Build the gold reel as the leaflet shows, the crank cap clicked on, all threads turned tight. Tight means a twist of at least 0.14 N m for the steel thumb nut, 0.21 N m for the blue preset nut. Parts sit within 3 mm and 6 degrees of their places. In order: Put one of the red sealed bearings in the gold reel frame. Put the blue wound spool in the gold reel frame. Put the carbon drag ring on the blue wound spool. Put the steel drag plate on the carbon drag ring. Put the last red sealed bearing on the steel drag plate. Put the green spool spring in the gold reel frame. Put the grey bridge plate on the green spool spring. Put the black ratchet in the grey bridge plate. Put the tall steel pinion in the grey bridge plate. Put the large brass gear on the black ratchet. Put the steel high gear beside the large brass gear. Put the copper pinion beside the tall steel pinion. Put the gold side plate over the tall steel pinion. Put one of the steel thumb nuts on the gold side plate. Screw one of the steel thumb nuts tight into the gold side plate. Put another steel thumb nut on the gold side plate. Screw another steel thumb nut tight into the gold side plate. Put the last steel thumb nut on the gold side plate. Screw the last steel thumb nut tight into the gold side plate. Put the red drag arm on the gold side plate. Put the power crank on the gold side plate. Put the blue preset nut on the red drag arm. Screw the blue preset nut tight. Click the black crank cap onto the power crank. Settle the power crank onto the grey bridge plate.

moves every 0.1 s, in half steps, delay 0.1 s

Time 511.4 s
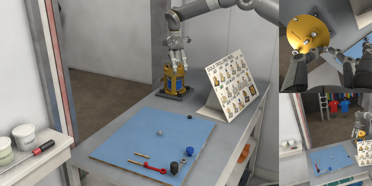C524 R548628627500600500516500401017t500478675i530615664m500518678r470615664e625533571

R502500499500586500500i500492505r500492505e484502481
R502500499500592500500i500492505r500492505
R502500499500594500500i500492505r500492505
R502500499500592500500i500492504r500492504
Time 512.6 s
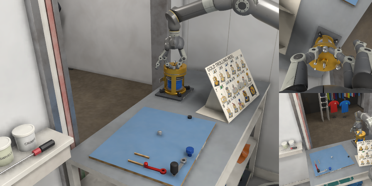C524 R548628627500600500405500530017t500478675i530595676m500518678r470595676e618535562

R498500497500518500500
hold
hold
R498498497498498501500t500505498m500491497
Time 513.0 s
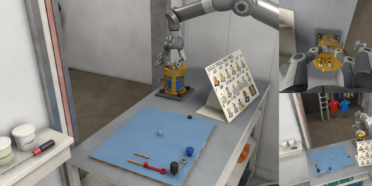C524 R548628627500600501414500552017t500478675i530595677m500518678r470595677e617536560

R498498497498492501500t500502499m500497499
R498500497500478500500t500499500m500501500
R498500497500462500500t500498500m500502500e498500501
R498500497500436500500t500497500m500503500
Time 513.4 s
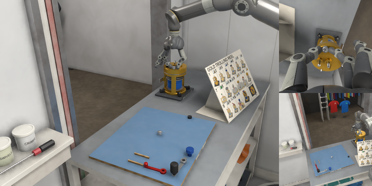C524 R548628627500600500409500542019t500477675i530595677m500520678r470595677e618535561

R500500500500416500500
R503500501500408500500
R501500502500406500500i500504498m500502500r500504498
R500500500500406500500
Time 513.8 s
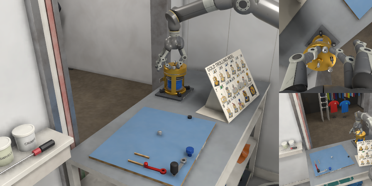C524 R548628627500600500402500479024t500474675i530595677m500522678r470595676e619534563

R500500500500406500500
R500500500500406500500
R500500500500406500500
R500500500500406500500i500511494r500511494
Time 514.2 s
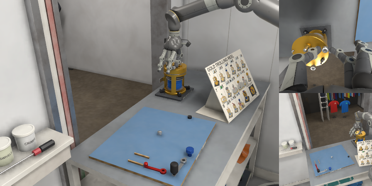C524 R548628627500600500441500420025t500474675i530599675m500523678r470598675e622533567

R502500499500406500500i500514491r500514492
R500498500500406500500i500516490r500516490
R500498500500414500500i500512491r500512491e505502509
R500500500500448500500i500509493m500501500r500510492
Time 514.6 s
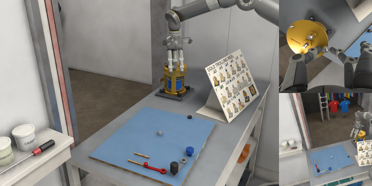C524 R548628627500600500508500400026t500474675i530615665m500523678r470614666e625533571

R500502500500482500500i500505496r500508494
Ri500509492r500506496
hold
Rt500503500i500505495m500496500r500501499
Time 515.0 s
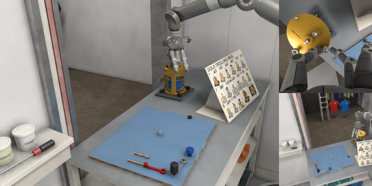C524 R548628627500600500524500403026t500474675i530621661m500524678r470624658e625533571

Rt500504500m500495500
Ri500503497m500495500
Rt500504501m500495500
Rt500499500m500499500
Rt500502499i500504497m500495498
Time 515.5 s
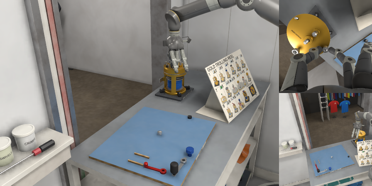C524 R548628627500600500524500403019t500477676i530620661m500520679r470623659e625533571

Rt500505498i500501499m500491496r500498501
Rt500508497i500495504m500488495r500494505
R500498500500504500500i500492506r500492507
R500498500500524500500i500492506r500493505
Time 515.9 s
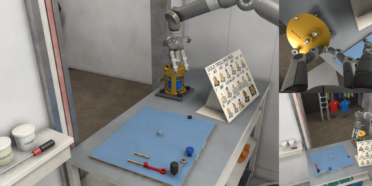C524 R548628627500600500523500403017t500478675i530619662m500518677r470616665e625533571

R500498500500548500500i500492506r500495504
R500498500500570500500i500492505r500495503
R500498500500584500500i500492505r500495503
R502498499500590500500i500492505r500495503
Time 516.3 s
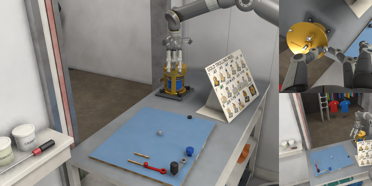C524 R548628627500600500482500402017t500478675i530608670m500518677r470609670e624533570

R502498499500592500500i500492504r500495503
R502498499500594500500i500494503r500495503
R502498499500594500500
R501498497500592500500i500495502r500497501
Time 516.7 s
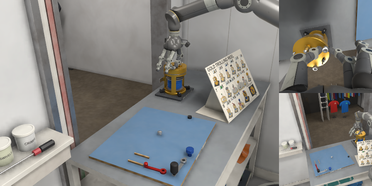C524 R548628627500600500422500438017t500478675i530600674m500518677r470603673e622534567

R501498497500592500500
R501498497500592500500r500498501
R501498497500592500500i500498501r500496502e481506481
R501498497500592500500
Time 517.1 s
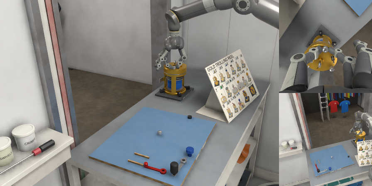C524 R548628627500600500400500504017t500478675i530595676m500518677r470600674e620534563

R499498498500586500500
R499498498500554500500
Rt500507498r500498500
hold
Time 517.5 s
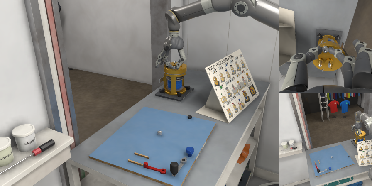C524 R548628627501600500415500552016t500478675i530594676m500518677r470597676e617536560

hold
R499498498498496501500t500504499m500494498
R499498498498492501500t500500499m500499500r500501500
R499498498500480500500t500498500m500501500
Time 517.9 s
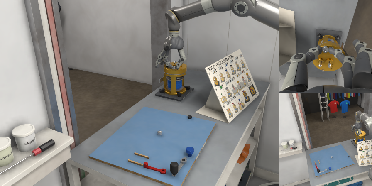C524 R548628627500600500414500551017t500478675i530594676m500518678r470595676e617536560

R499498498500462500500t500497500m500503500
R501500497500436500500
R503500501500416500500
R501500502500408500500i500504498m500502500r500503499
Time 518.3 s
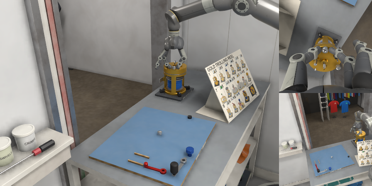C524 R548628627500600500401500515023t500475675i530594676m500521678r470596676e618535562

R500500500500406500500i500516491m500502500r500515492
R500500500500406500500t500499500i500517491m500502500r500517490
R500500500500406500500i500516490r500519487
R500500500500406500500i500514490r500514490
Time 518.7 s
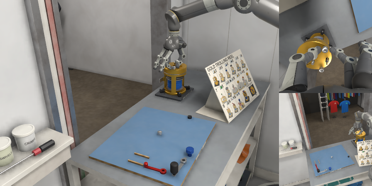C524 R548628627500600500416500446025t500474676i530610668m500523678r470610668e621534565

R500500500500406500500i500512491r500510492e508498509
R502500499500408500500i500509493r500505495
R502500499500406500500r500503497
R501500502500406500500
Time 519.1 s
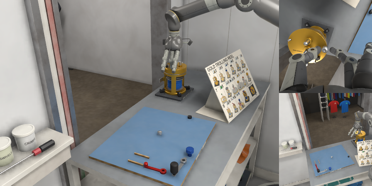C524 R548628627500600500473500404026t500474676i530623658m500524678r470622659e623533568

R501500502500414500500i500501499
R500500500500448500500
R500500500500482500500
R499500498
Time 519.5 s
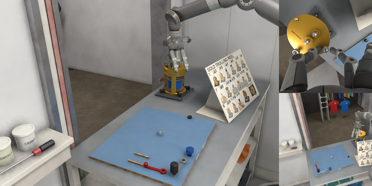C524 R548628627500600500523500403026t500474676i530624657m500524678r470624657e625533571

hold
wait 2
Rt500504500m500495500
hold
Rt500504500
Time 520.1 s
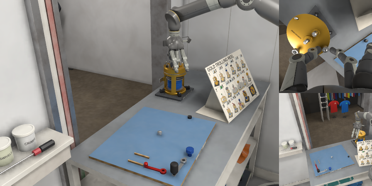C524 R548628627500600500523500403025t500475676i530624657m500523678r470624657e625533571

Rt500499500m500495500
Rt500501500m500499500
Rt500504499i500498502m500495498r500498502
Rt500507498i500493506m500491496r500494505
Rt500506498m500492497r500493506
R500500500500512500500t500506498i500492506m500492497r500492506
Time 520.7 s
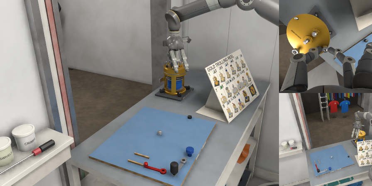C524 R548628627500600500523500403018t500477676i530622659m500518678r470622659e625533571

R500500500500534500500i500492506r500492506
R500500500500558500500t500507498i500492506m500491497r500492506
R500500500500580500500i500492505m500490497r500492505
R500500500500590500500t500508497i500492505m500489496r500492505
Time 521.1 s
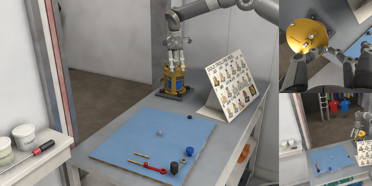C524 R548628627500600500499500400017t500478675i530612667m500518678r470613666e625533570

R502500499500592500500i500492505r500492505
R502500499500592500500i500492505r500492505
R500498500500592500500i500494503r500492504
R500498500500592500500e484506481
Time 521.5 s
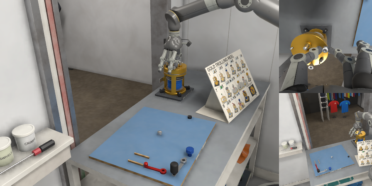C524 R548628627500600500434500424016t500478675i530603673m500518678r470603673e622533567

R502500499500594500500r500495502
R502498499500594500500i500497501r500497502
R500498500500592500500
R500500500500592500500t500507498i500496501m500488496
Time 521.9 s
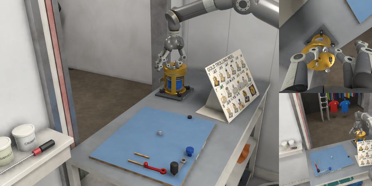C524 R548628627500600500401500486016t500478675i530598675m500518678r470596676e619534563

R500498500500592500500
R499498498500572500500
R499500498500534500500
hold
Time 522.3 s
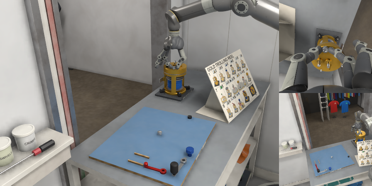C524 R548628627500600500413500549016t500478675i530594676m500518678r470595677e617536561

hold
R502500499500496500500t500506498m500491497
R502500499500492500500t500502499m500497499
R500500500500480500500t500499500m500501500
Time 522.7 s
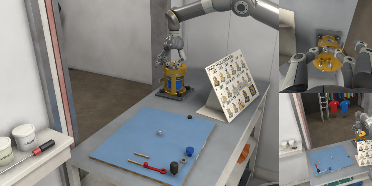C524 R548628627500600500414500551016t500478675i530594676m500518678r470595677e617536561

R500500500500466500500t500498500m500502500
R500500500500454500500t500496500m500503500
R500500500500444500500
R500500500500442500500i500502499m500503500r500502499
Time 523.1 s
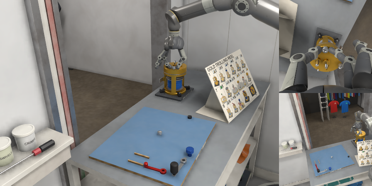C524 R548628627500600500404500529021t500476676i530594676m500521678r470595677e618535562

R501500502500446500500t500498500m500502500
R501500502500466500500t500499500
hold
hold
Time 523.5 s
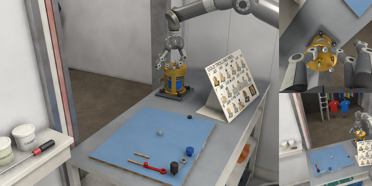C524 R548628627500600500400500492026t500473675i530595675m500523678r470597676e620535564

Rt500503500i500529482m500496500r500528481
Rt500504500m500495500
Rm500495500
Rt500504500m500495500
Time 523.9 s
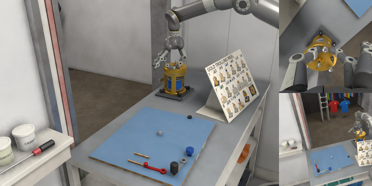C524 R548628627500600500400500491021t500475675i530618663m500520678r470617663e620535564

Rt500499500m500499500
Rt500510496i500499501m500483493r500498502
Rt500521491i500495504m500467483r500493506
Rt500529486i500491507m500457474
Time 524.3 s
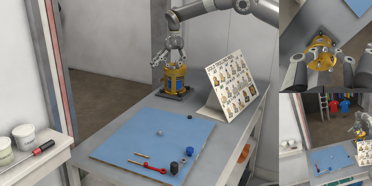C524 R548628627500600500400500491017t500477675i530624658m500518678r470624658e620535564

Ri500492506r500492506
R502498499500506500500t500528487i500492506m500458475r500492506
R502498499500512500500i500492505r500492506
R500498500500518500500i500492505r500492505e492502491
